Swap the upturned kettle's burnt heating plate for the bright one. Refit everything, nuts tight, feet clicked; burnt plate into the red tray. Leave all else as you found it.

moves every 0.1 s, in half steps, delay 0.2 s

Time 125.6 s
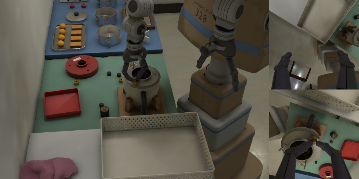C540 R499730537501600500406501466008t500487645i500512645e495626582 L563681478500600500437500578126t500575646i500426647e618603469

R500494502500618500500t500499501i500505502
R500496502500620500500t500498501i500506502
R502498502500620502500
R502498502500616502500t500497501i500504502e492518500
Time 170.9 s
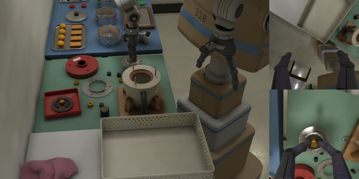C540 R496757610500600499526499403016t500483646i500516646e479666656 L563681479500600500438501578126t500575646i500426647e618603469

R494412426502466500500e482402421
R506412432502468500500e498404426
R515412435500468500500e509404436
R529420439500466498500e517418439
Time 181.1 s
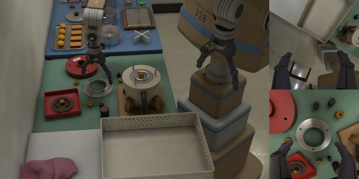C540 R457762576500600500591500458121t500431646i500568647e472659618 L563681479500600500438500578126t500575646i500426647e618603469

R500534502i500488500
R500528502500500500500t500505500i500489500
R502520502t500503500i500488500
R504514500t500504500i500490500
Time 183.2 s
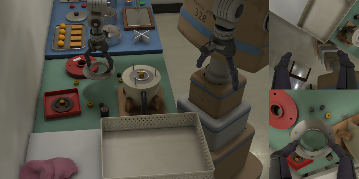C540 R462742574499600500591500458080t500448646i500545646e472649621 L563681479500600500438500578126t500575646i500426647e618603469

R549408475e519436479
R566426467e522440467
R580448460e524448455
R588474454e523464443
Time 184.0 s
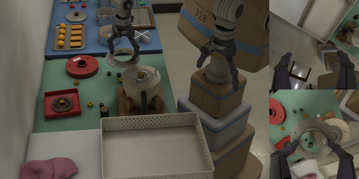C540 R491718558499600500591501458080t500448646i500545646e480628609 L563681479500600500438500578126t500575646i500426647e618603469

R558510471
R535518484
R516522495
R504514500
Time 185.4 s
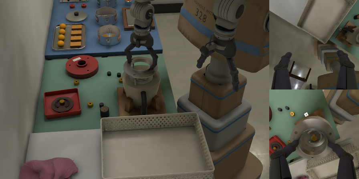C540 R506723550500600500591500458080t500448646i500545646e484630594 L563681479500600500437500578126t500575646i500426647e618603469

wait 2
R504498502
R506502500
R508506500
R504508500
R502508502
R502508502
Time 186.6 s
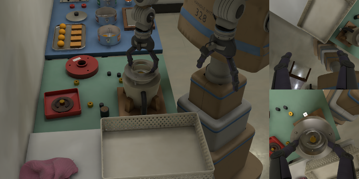C540 R507726550500600500591500458080t500448646i500545646e484632593 L563681479500600500438500578126t500575646i500426647e618603469

R500508502
R500508502
R502508502
R502508502
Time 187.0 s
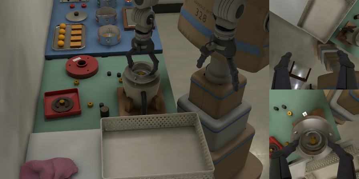C540 R507729550500600499591500458080t500448646i500545646e483634592 L563681479500600500438500578126t500575646i500426647e618603469

R502510502
R502510502
R502508502
R502508502
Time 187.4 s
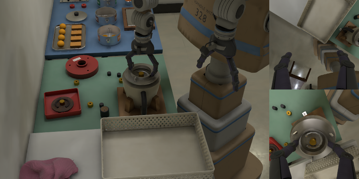C540 R507731550500600499591500458080t500448646i500545646e483636592 L563681479500600500438500578126t500575646i500426647e618603469

R502508502
R500506502
hold
hold
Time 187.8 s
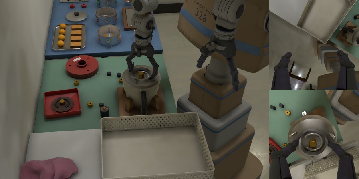C540 R507733550500600499591500458080t500448646i500545646e483638591 L563681479500600500438500578126t500575646i500426647e618603469

Rt500512500i500483498
R502498502t500504500i500494500
Rt500499500i500501500
R502492502t500497500i500503500
R502476502t500495500i500505500
R500460502t500493500i500511500
R502456502t500497500i500509500
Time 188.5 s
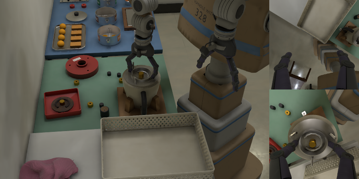C540 R507734550500600499591499458084t500446646i500547646e483638591 L563681479500600500438500578126t500575646i500426647e618603469

R502460502t500501500i500505500e508470508
R502474502
R502490502t500502500
hold
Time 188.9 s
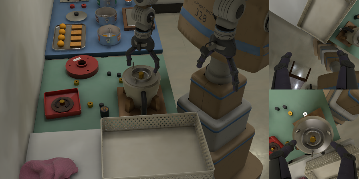C540 R507725550500600499591500458098t500441646i500556646e484632593 L563681479500600500438500578126t500575646i500426647e618603469

hold
R486478501500490500500t500507500i500494500
R464462500500474500500t500512500i500488500
R432470496500452500500i500487500
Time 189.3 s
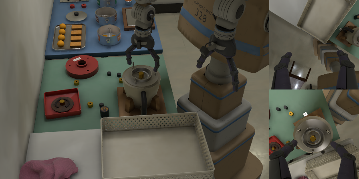C540 R507724550500600499591500459095t500444646i500556646e484631594 L563681479500600500438500578126t500575646i500426647e618603469

R404490495500434500500t500507500i500488500
R390498494500426502500t500504500i500488500
R388500494500420502500t500504500i500489500e504496496
R392510492500416502500t500506500i500495500e503508486
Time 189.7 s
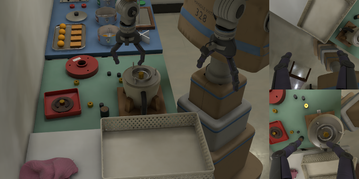C540 R493719549501600500599499489072t500455646i500543646e483628599 L563681479500600500438500578126t500575646i500426647e618603469

R398524493498414502500t500510500i500496500e493538476
R416554496498412502500t500504500i500494499e485564473
R438580497500414504500t500503500i500498500e488578469
R452596498500418504500t500503500i500496500e492588468
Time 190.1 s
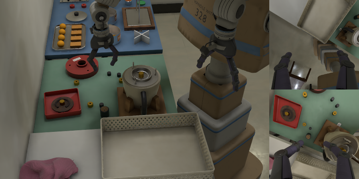C540 R469722547502600500587499550056t500462646i500534646e482631597 L563681479500600500438500578126t500575646i500426647e618603469

R464604500498420502500t500509499i500490498e495590472
R468606498498422502500t500501500i500498500e508592466
R470604498498424504500t500500501i500503501e514598463
R478584499498438504500t500498501e522588465
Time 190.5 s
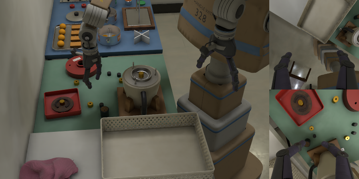C540 R456745546502600500535499594040t500469645i500526645e480648591 L563681479500600500438500578126t500575646i500426647e618603469

R486562501500454502500e528566467
R494534500500474502500i500502500e521536477
R500510500e511518491
hold
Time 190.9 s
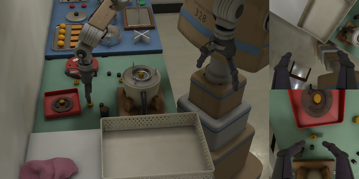C540 R451762546501600501494499600047t500468646i500531647e484666584 L563681479500600500438500578126t500575646i500426647e618603469

hold
hold
hold
R506496504
hold
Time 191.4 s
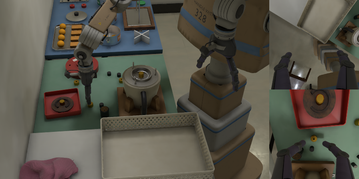C540 R451762546500600500492500600048t500468646i500532647e485667583 L563681479500600500438500578126t500575646i500426647e618603469

hold
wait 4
R504516502t500505500i500495500
R504534502
R504534500t500505500i500495500
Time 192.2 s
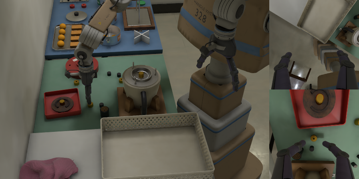C540 R451762546500600500493500600048t500468646i500532647e485667583 L563681479500600500438500578126t500575646i500426647e618603469

R504526502t500506500i500495500
R504520502t500505500i500495500
R504514504t500505500i500495500
R504506502t500505500i500495500
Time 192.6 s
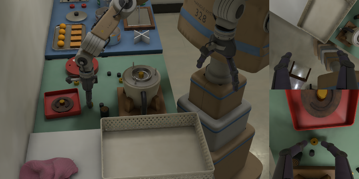C540 R451770546500600500493500600036t500474646i500527647e489674580 L563681479500600500438500578126t500575646i500426647e618603469

Rt500505500i500495500
Rt500505500i500495500
R504496504t500505500i500495500
Rt500503499i500496499
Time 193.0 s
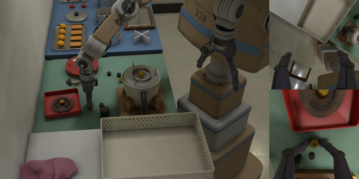C540 R451772545500600500493500600024t500480646i500521647e491677579 L563681479500600500438500578126t500575646i500426647e618603469

R504492506t500507497i500488496
R504472506t500512494i500481492
R506446504t500513494i500480491
R512420503500496500500t500514495i500480492
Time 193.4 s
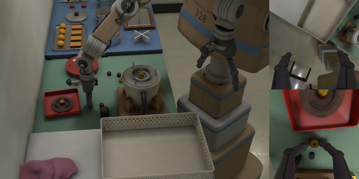C540 R451772545500600500493500600020t500482646i500519647e490677579 L563681479500600500438500578126t500575646i500426647e618603469

R520404501500488500500t500513495
R536402500500474498500
R550408497500462498500
R558410495500456498500
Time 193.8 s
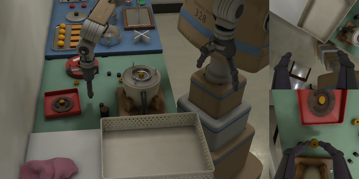C540 R454754545499600500486500599018t500483646i500518646e483662586 L563681479500600500438500578126t500575646i500426647e619603469

R560410495502454498500
R558412493502456498500
R561416491502456498500
R571424490500452498500
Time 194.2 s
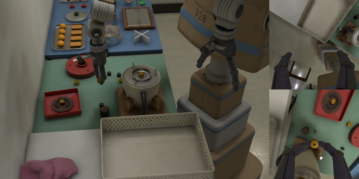C540 R465735543499600499455500589018t500483646i500518646e480645592 L563681479500600500437500578126t500575646i500426647e618603469

R583438490502450498500
R595458487502450498500
R599480485500454498500
R589496487500460498500
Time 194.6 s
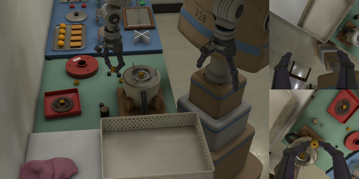C540 R481720541499600500426500567018t500483646i500518646e484633593 L563681479500600500438500578126t500575646i500426647e618603469

R573504490500466498500
R546514494500480498500
R522520499500492500500
R506514500
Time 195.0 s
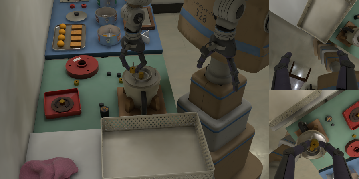C540 R499720538500600500410500544018t500483646i500518646e488630588 L563681478500600500438500578126t500575646i500426647e618603469

R502504502500500498500
hold
hold
hold
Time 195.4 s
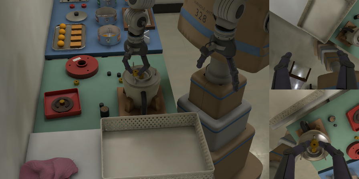C540 R500723537500600500409500542018t500483646i500518646e488632586 L563681479500600500438500578126t500575646i500426647e618603469

hold
R500498502
R498498502
hold
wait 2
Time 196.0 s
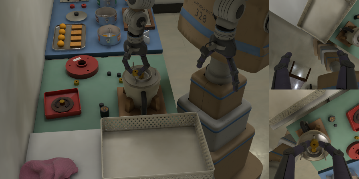C540 R500723537500600500409500542018t500483646i500518646e488632586 L563681479500600500438500578126t500575646i500426647e618603469

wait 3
R502500502
R502502500
R502504500
R502506500
R502508502
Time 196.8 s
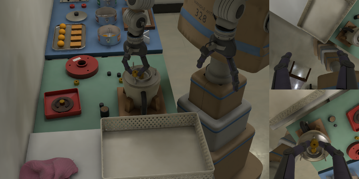C540 R500723537500600500409500542018t500483646i500518646e488633586 L563681479500600500438500578126t500575646i500426647e618603469

R502510502
R502510502
R502508502
R502508502
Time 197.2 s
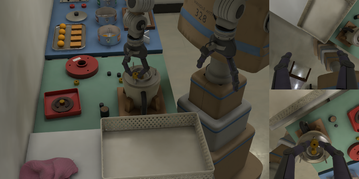C540 R500726537500600500409500542018t500483646i500518646e488634585 L563681479500600500438500578126t500575646i500426647e618603469

R502508504
R502508504
R500508502
R500508502
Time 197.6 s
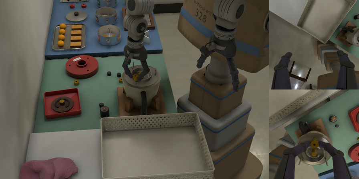C540 R500728537500600500409500542018t500483646i500518646e487636585 L563681479500600500438500578126t500575646i500426647e618603469

R502508502
R502510502
R502510502
R500508502
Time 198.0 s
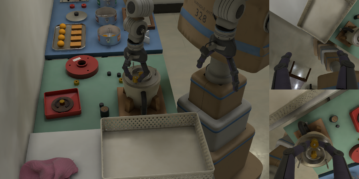C540 R500730537500600500409500542018t500483646i500518646e487637584 L563681479500600500438500578126t500575646i500426647e618603469

R500508502
hold
R502500502
hold
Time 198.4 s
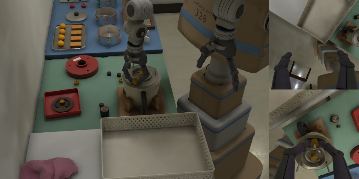C540 R500733537500600500409500542018t500483646i500518646e487639584 L563681479500600500438500578126t500575646i500426647e618603469

hold
Rt500509497i500487495
R502496502t500502499i500497499
Rt500498500i500501500
R500494502t500496500i500503500
R500480504
R502466504
R502474502t500499500
Rt500499500
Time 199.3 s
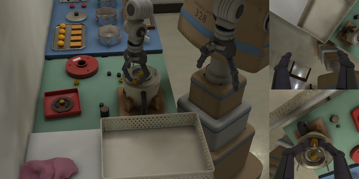C540 R500731537500600500409500542025t500479646i500521646e487638584 L563681478500600500438500578126t500575646i500426647e618603469

hold
Rt500499500
Rt500505500i500495500
R502496504t500505500
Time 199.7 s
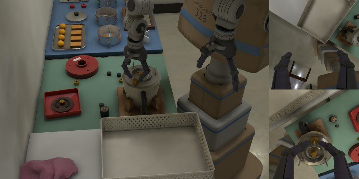C540 R500728537500600500409500542027t500478646i500522646e487636585 L563681478500600500437500578126t500575646i500426647e618603469

hold
Rt500504500i500495500
R500498502t500503499i500495498
Rt500502500i500497500
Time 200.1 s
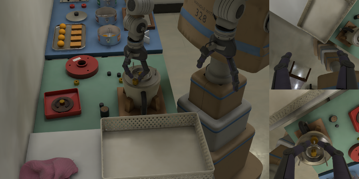C540 R500728537500600500409500542018t500483646i500518646e487636585 L563681479500600500438500578126t500575646i500426647e618603469

Rt500504499i500494498
Rt500499501i500502501
R502498502t500504499i500494498
Rt500499500i500502501
Rt500499500
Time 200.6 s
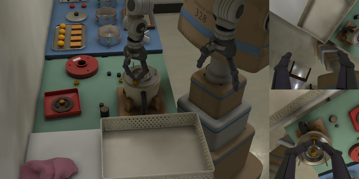C540 R500728537500600500409500542007t500487645i500511645e487636585 L563681479500600500438500578126t500575646i500426647e618603469

R502508502500500502500
R502518502500508502500
R500514504500546500500
R502510502500586498500
R504510502500606498500t500505498i500495499e494522498
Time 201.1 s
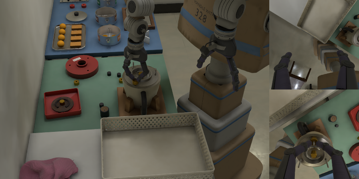C540 R500730537499600500410499544010t500486646i500513645e487637584 L563681479500600500438500578126t500575646i500426647e618603469

R504510502500612500500t500510496i500488496e498508498
R504510502498610500500t500512495i500485494e500506498
R502508502500610500500i500487495e500504498
R502508504500612498500e498510498
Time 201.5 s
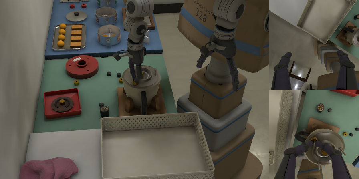C540 R500730537499600500471500596003t500489644i500509643e486639584 L563681479500600500438500578126t500575646i500426647e618603469

R502508504500614500500e500506496
R502508504500614500500i500488496e500510496
R504508502500610500500e500508496
R502508502500610498500e500508496
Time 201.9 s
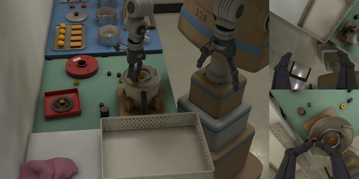C540 R500730537499600500552501585003t500489644i500509643e486639585 L563681479500600500438500578126t500575646i500426647e618603469

R502508502500608498500e500508496
R502508502500610500500e500508496
R502508502500612500500e500510496
R502508500500612498500e500508496
